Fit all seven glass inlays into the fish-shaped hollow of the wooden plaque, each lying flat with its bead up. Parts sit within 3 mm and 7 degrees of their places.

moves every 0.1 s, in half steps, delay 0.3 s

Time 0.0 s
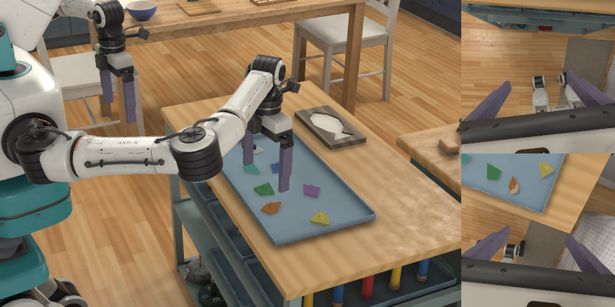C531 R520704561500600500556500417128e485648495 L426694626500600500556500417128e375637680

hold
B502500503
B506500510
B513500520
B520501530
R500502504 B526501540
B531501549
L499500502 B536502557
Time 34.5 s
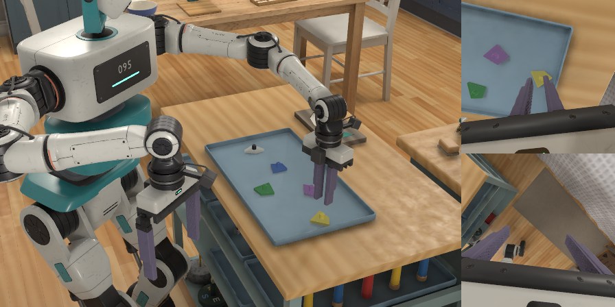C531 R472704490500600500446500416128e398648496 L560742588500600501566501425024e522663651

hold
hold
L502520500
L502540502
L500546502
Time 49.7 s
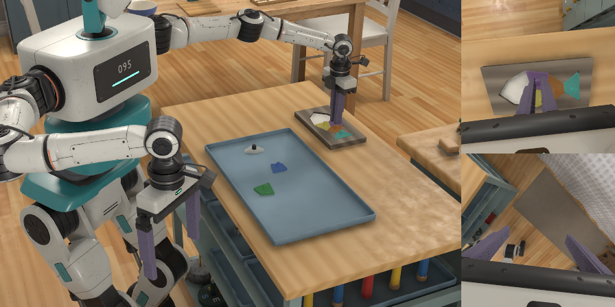C531 R472704490500600500446500416128e398648495 L587752716500600501543500410014e514666712

L500496500
L500476500
L496456496500504500500
L481448473500514500500
L464452445500522500500
L451468426500528500500
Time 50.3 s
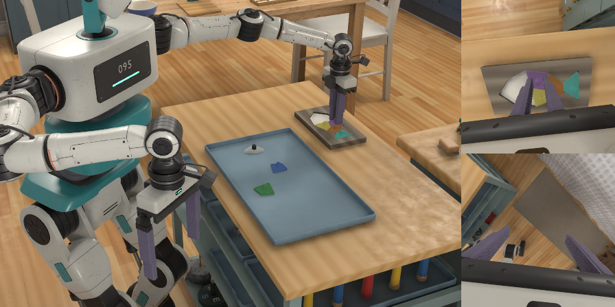C531 R472704490500600500446500416128e398648495 L587750716500600500543500410024e514665713

L443486416500532502500
L441498414498536502500
L445500416498538502500
Re500502500 L447502420498538502500e496492506
L449502424500536502500
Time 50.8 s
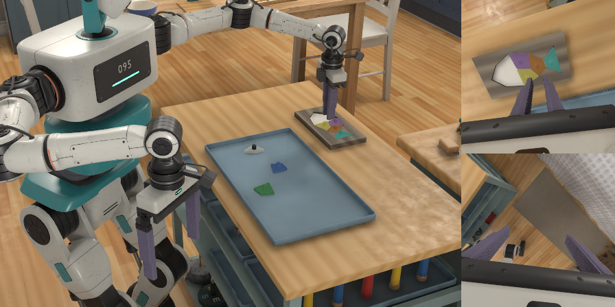C531 R472704490500600500446500416128e398648495 L577740701501600501523501403024e506660724

L451500426500536502500
L451500428498536502500
L451500428498536502500
L453500430500538502500
L453502430500538502500
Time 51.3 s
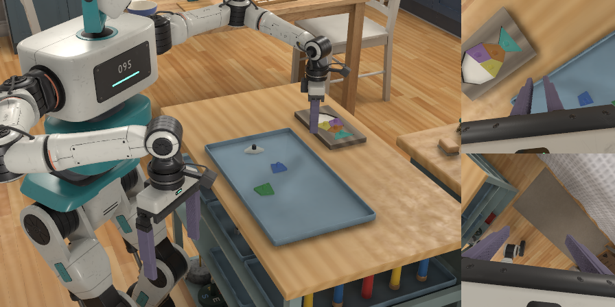C531 R472704490500600500446500416128e398648495 L561740677501600501484501401024e505659725

L453502428498536502500
L453500428498536500500
Re500502500 L453498426500536500500e523494469
L449500424500536500500e528492461
L447500422498536502500e528496457
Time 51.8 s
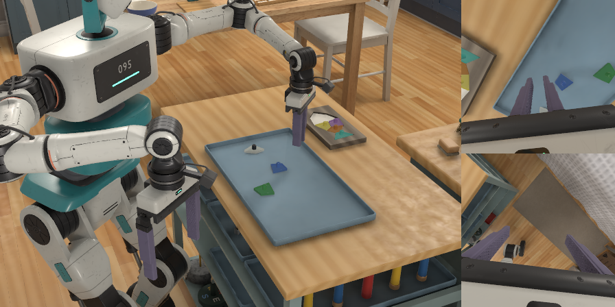C531 R472704490500600500446500416128e398648495 L549740660500600500454500411024e508659721

L445500420498536502500e530500449
L443500416500536500500e532500439
L445502418500532500500e531500435
L451506426500528502500
L462518444498520502500
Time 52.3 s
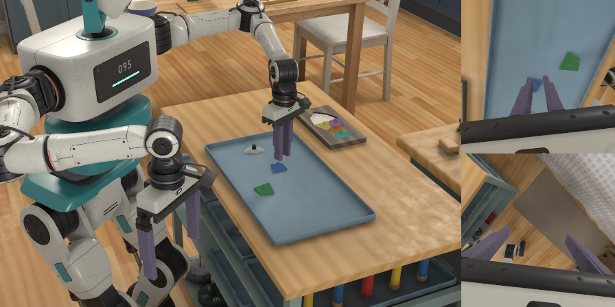C531 R472704490500600500446500416128e398649495 L534740637500600500424500434024e517658706

L475524463498514500500
L489518484
hold
L500500500
hold
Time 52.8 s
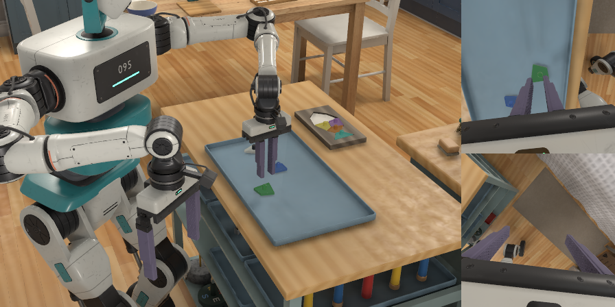C531 R472704490500600500446500416128e398649495 L524743622500600500413500451024e522660695

L500502500500502500500
L500520500
L500538500
L502544500
L502538500
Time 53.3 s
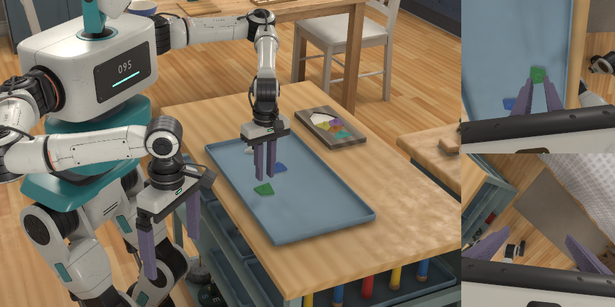C531 R472704490500600500447500416128e398649495 L523745621500600500412500452024e522660695

L500522500
L500508500
hold
hold
L500500500500500500476
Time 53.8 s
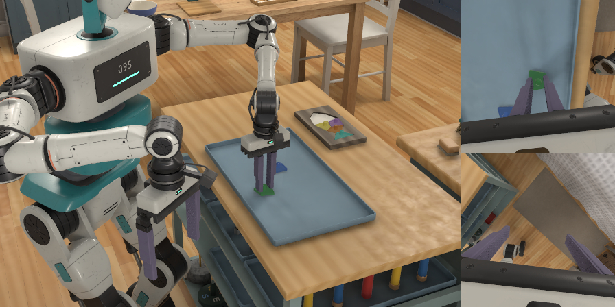C531 R472704490500600500446500416128e398649495 L523753621500600500412500452024e522664693

hold
hold
hold
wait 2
L500494500
L500476500
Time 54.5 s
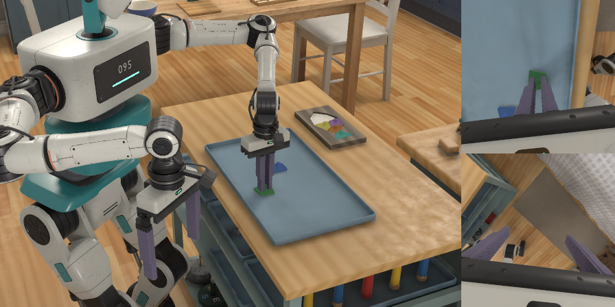C531 R472704490500600500446500416128e398649495 L523754621500600500412500452012e522664693

L502454504500496500500
L513440527500476500500
L526440551500454500500
L535458573500440502500
L541480584500434502500e469488573
L543494586502432500500e465492567
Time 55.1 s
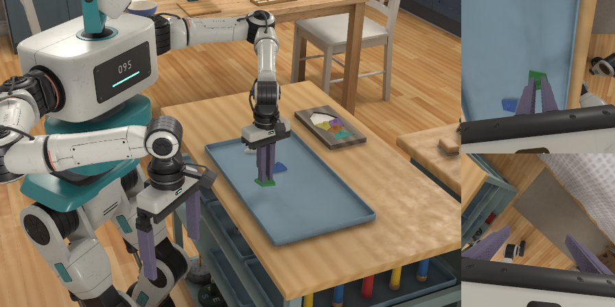C531 R472704490500600500446500416128e398649495 L525745623501600500416501446012e521661697

L541500582502430500500e466500557
L539500576502430500500e466502553
L537500573500430500500e468500545
L535500571500430500500
L535500569502432498500
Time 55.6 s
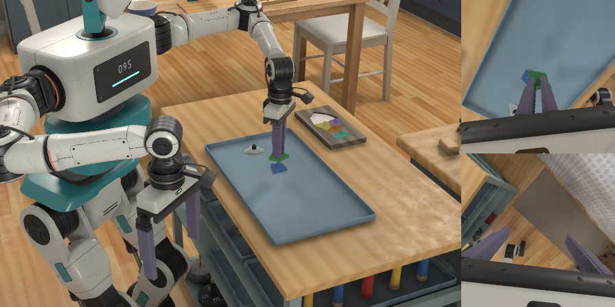C531 R472704490500600500446500416128e398649495 L535739645500600500463500407012e512659715

L535500569502432498500
L533500567500432500500
L533500567500430500500
L533500569502430500500
L533500569502432500500
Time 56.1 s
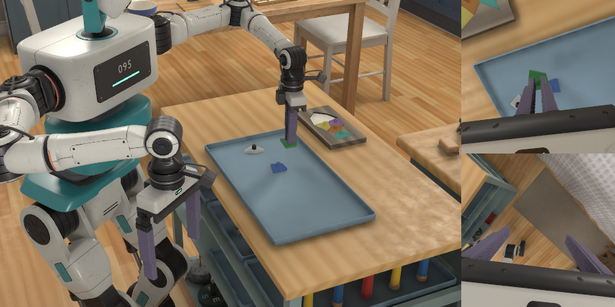C531 R472704490500600500446500416128e398649495 L545739664500600500528500404012e504659726

L535500569500432498500
L535500569500430498500
L535500571500430500500
L537500575502432500500
L539500580502432500500
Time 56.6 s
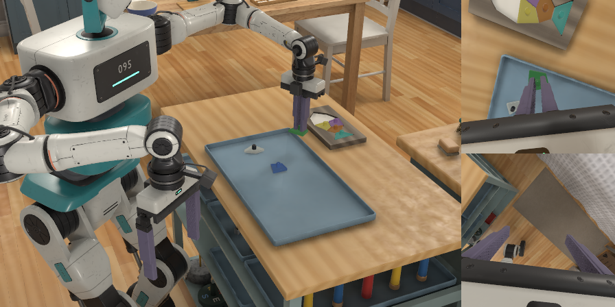C531 R472704490500600500446500416128e398649495 L554739683500600500581500442012e498659732

L543500584502432498500
L545502586502432498500
L543506582500440498500
L537512573500452498500
L526524553502468498500
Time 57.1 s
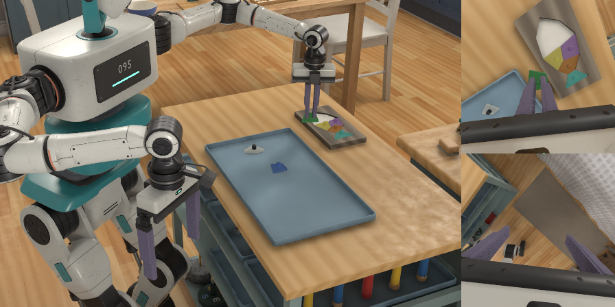C531 R472704490500600500446500416128e398649495 L566739707500600500599500511012e497659732

L515534529502484498500
L506524510
hold
hold
hold
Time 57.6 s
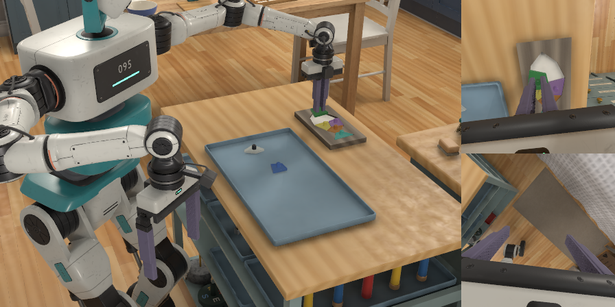C531 R472704490500600500446500416128e398649495 L573744721500600500591500542012e500661730

hold
L500500498
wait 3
L500508500
L500516500
L500518500
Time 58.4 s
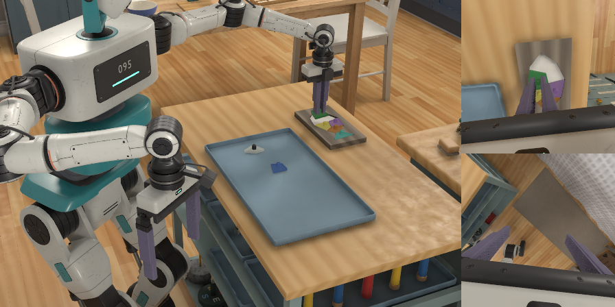C531 R472704490500600500446500416128e398648495 L573745721500600500591500542012e500661730

L500518500
L500516500
L498514500
L498510498
L498508496
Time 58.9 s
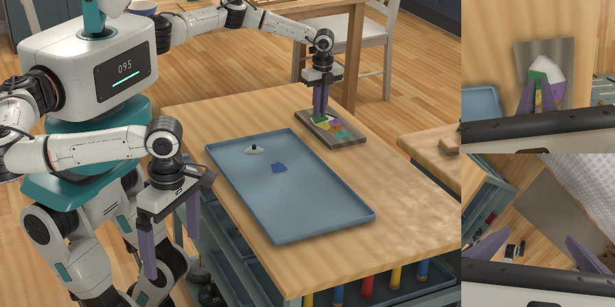C531 R472704490500600500446500416128e398648495 L573750721500600500591500542012e501662729

hold
L500502498
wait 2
L500502500500500502512
hold
L500500500500500500500
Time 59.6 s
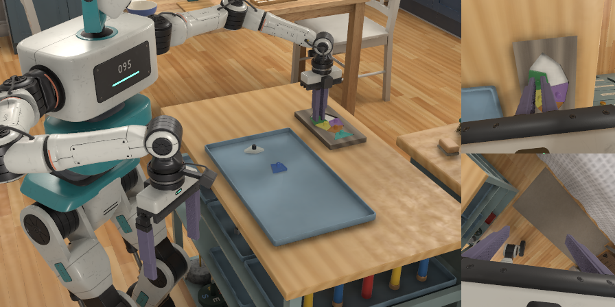C531 R472704490500600500446500416128e398648495 L573752720500600500591500542012e501662728

hold
hold
hold
L500488500
L500464498500502500500
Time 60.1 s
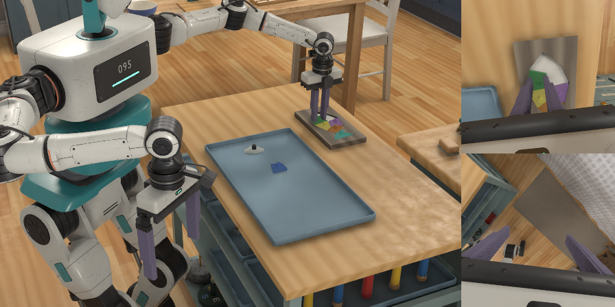C531 R472704490500600500446500416128e398649495 L573752720500600500591500542024e502662728

L491450482500510500500
L476450457500522500500
L464462437500532500500
L461478428500536500500
L461492426500538502500
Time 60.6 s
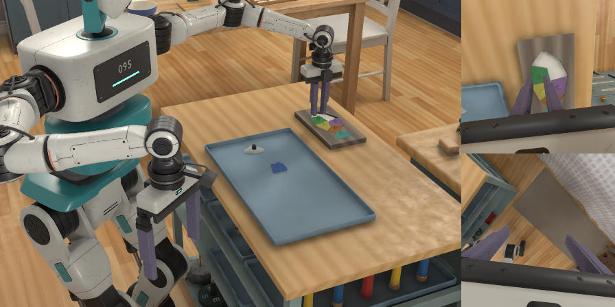C531 R472704490500600500446500416128e398648495 L571743716500600500594500534024e499660731

L463500431500538502500
L465502435498538502500
L464500437498536502500
L466500437500536500500
L466500439500538500500
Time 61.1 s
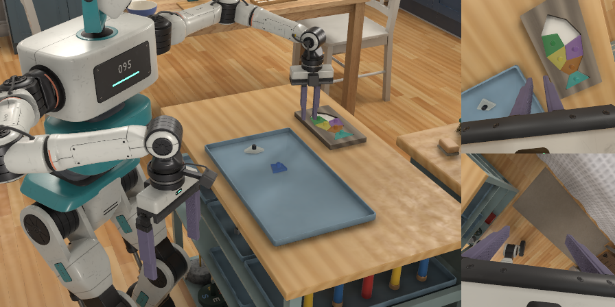C531 R472704490500600500446500416128e398648495 L561740698500600501600500503024e496660733

L466500439498538502500
L466500439498538502500
L466500439500538502500
L466500437500536500500
L465500435500536500500
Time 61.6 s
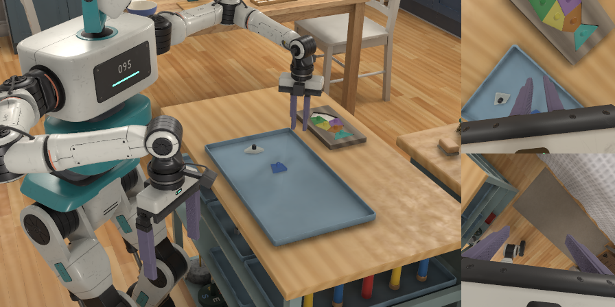C531 R472704490500600500446500416128e398648495 L552740682500600500595500468024e497660732

L463502433500538502500e525498477
L463502428500536502500e531496471
L461504424498536500500
L465510435498530500500
L472520451500524500500
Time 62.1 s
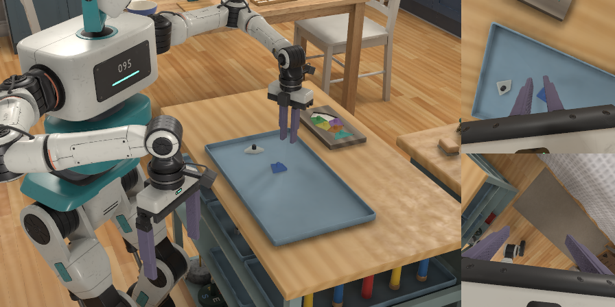C531 R472704490500600500446500416128e398648495 L541740662500600501575500434024e504660726

L483522471500516502500
L494512488
hold
hold
hold
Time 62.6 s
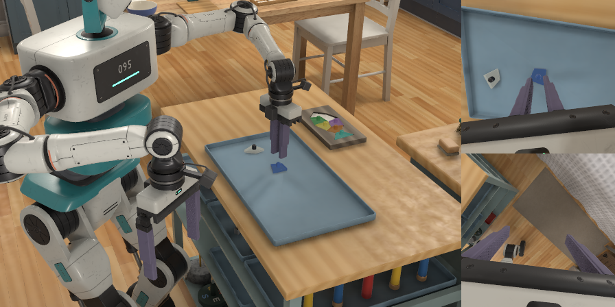C531 R472704490500600500446500416128e398648495 L535744650500600500561500421024e510662719

hold
L500520500
L500540500
L500546500
L500538500
L500522500
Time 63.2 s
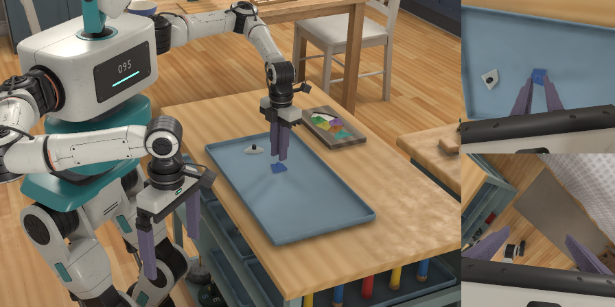C531 R472704490500600500446500416128e398649495 L535747650499600500562501421024e510662719

hold
L500500500
hold
hold
hold
L500500500500500500476
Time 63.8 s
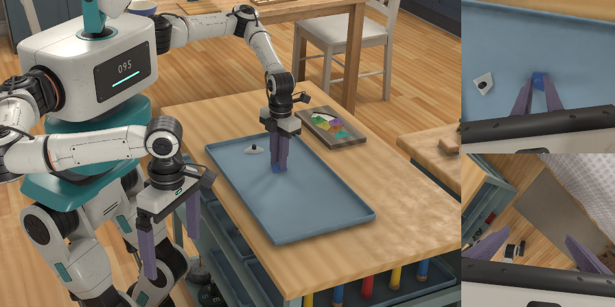C531 R472704490500600500446500416128e398649495 L535753650500600500562500421024e510665718

hold
hold
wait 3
L500486500
L500464500
L509444514500488498500
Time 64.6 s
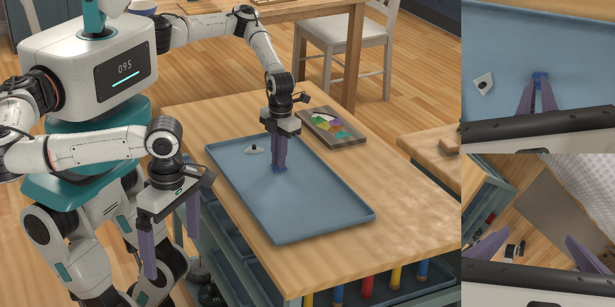C531 R472704490500600500446500416128e398649495 L535754650500600500562500421012e510665718

L524438541500468500500
L541448566500450500500
L555472584500438502500
L558490592500432502500
L556498592502430500500
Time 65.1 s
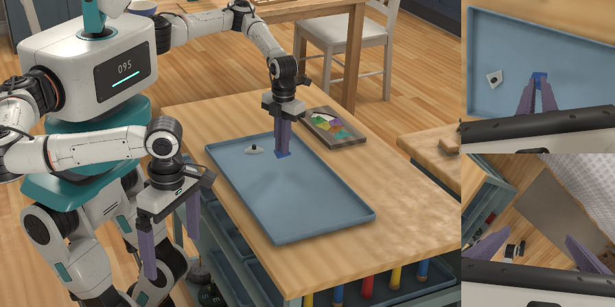C531 R472704490500600500446500416128e398649495 L539742656500600500573500432012e507662722

L553500588502430498500
L553500584502428498500
L553500582502428498500
L551500582502430498500
L553500582500430498500
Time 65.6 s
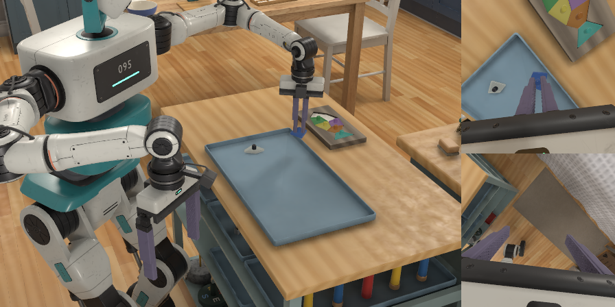C531 R472704490500600500446500416128e398649495 L554739680499600500600501491012e500660730

L555500584500428498500
L557500586502430500500
L558500592502432500500e523498481
L557504590502436498500e527498475
L555508584502448498500
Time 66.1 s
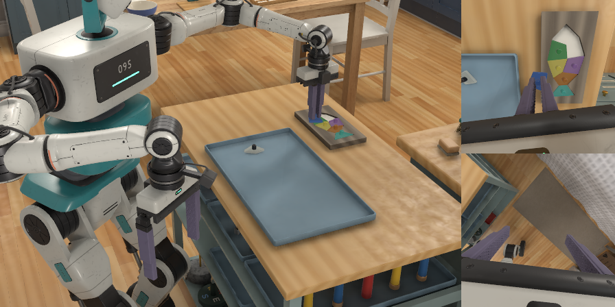C531 R472704490500600500446500416128e398649495 L568739703499600499583501556012e499660731

L542518564502464498500
L525532537502480498500
L513532519502492498500
hold
hold
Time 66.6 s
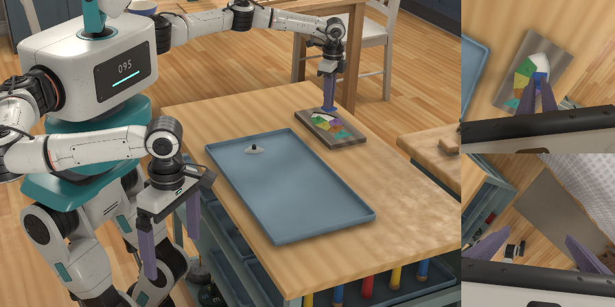C531 R472704490500600500446500416128e398648495 L582743725499600499546501589012e508663721

hold
L500500500
L500506500
L500512500
L500516500
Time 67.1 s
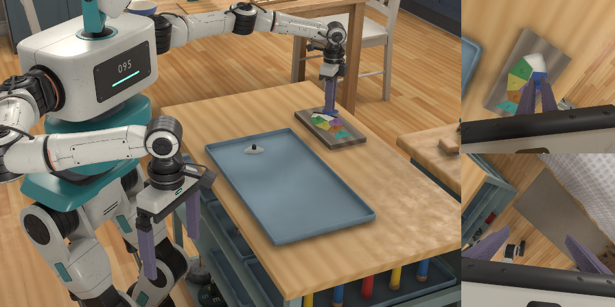C531 R472704490500600500446500416128e398648495 L582745725500600500546500589012e509663720

L500518500
L500518500
L500514498
L502512498
L502510500
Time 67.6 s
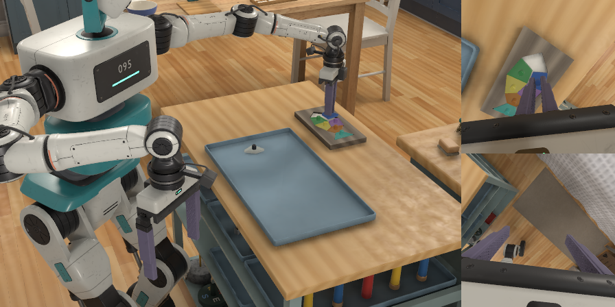C531 R472704490500600500446500416128e398648495 L582749726500600500546500589012e509665719

L502506500
L502502500
hold
hold
L500502500500500500512
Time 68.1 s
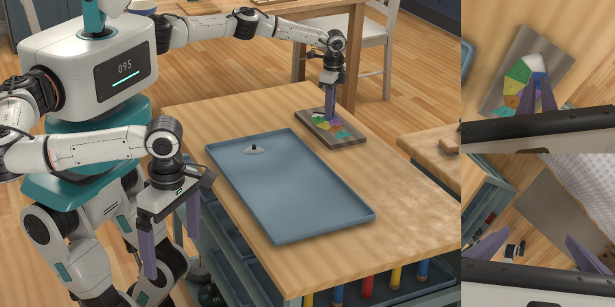C531 R472704490500600500447500416128e398648495 L583752725500600500546500589012e510666718

hold
hold
hold
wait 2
L500494500
L500476500
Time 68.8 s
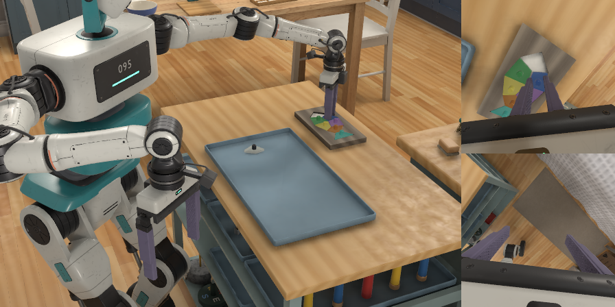C531 R472704490500600500446500416128e398648495 L583752725500600500546500589024e510666717

L496456496
L475450481
L451454466
L432468451
L420484441
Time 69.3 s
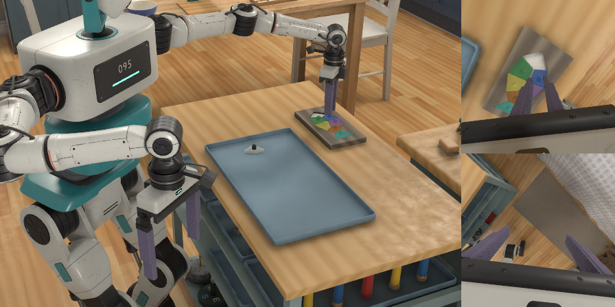C531 R472704490500600500446500416128e398648495 L582746724500600500546500589024e509664719

L414496437
L412500435
L412502435
L412502435
L412502435
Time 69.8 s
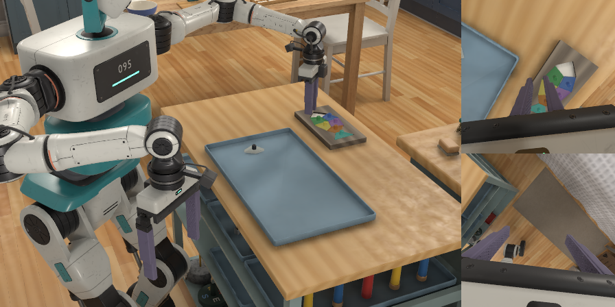C531 R472704490500600500446500416128e398648495 L560740708501600500546499589024e491659737

L412500435e477500515
L412500435e482502511
L412502435e490502508
L416504439e496500502
L424506443e502500498
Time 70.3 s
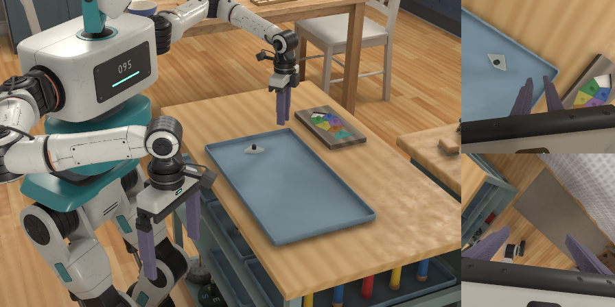C531 R472704490500600500446500416128e398649495 L539740692501600500546499589024e484658741

L442514456e508502496
L459524470
L479520485
L492508496
hold
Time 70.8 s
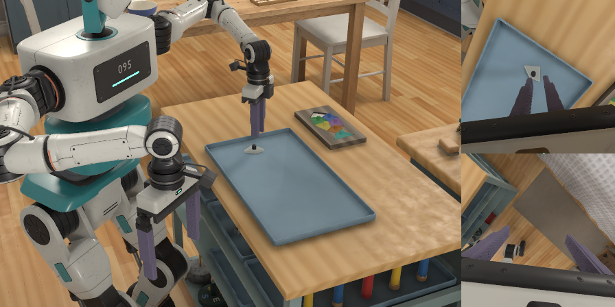C531 R472704490500600500446500416128e398649495 L519742678501600500546500589024e483658742

L500500500
L502502500
L502516500
L500536500
L498544500
L500540500
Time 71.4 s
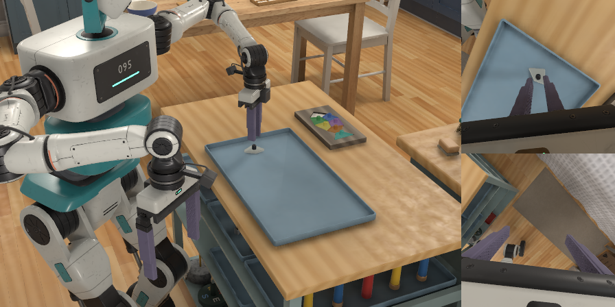C531 R472704490500600500446500416128e398649495 L518744677500600500546500589024e484658742

L500526500
hold
hold
hold
L500500500500500500476
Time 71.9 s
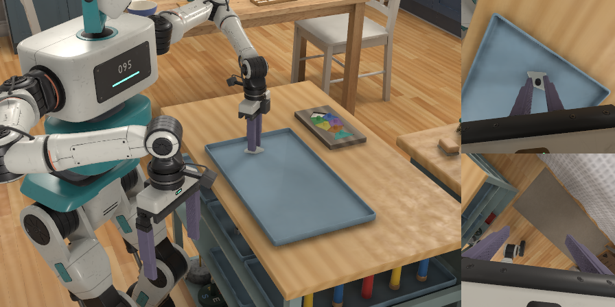C531 R472704490500600500446500416128e398649495 L518753677500600500546500589024e487659740

hold
hold
hold
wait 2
L500492500
L500470500
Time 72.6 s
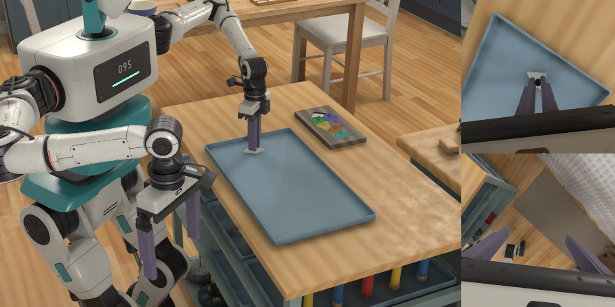C531 R472704490500600500446500416128e398649495 L518753677500600500546500589012e487659740

L508448508
L527438525500496500500
L548446544500492500500
L566468561502490500500
L575486571502488500500e494506506
L577496575500486500500
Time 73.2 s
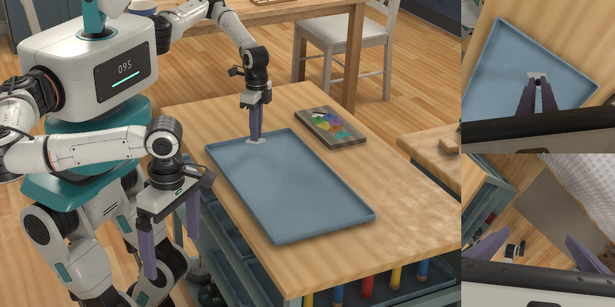C531 R472704490500600500446500416128e398649495 L520744679500600500545500589012e483657742

L577498575500486500500
L579500573502486498500
L579500573502486498500
L579500575502486498500
L579500575502486498500
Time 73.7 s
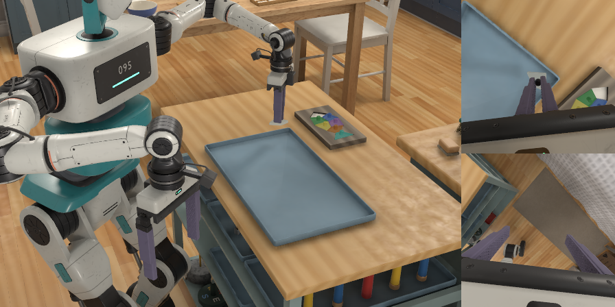C531 R472704490500600500447500416128e398649496 L540739698499600499534501594012e481658743

L579502573502488498500
L575504571502488498500
L569508567502490498500
L558518554502492498500e545506466
L537530533e535504471
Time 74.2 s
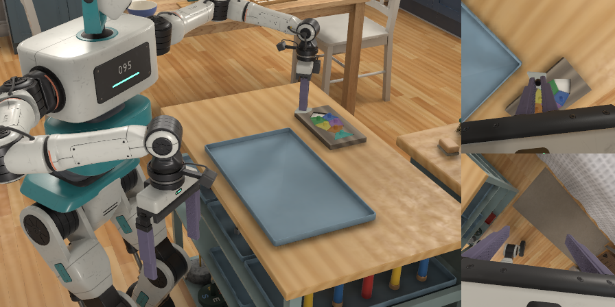C531 R472704490500600500447500416128e398649496 L561739718499600499522501598012e490659738

L519532517e519502483
L508520506
hold
hold
L500508500
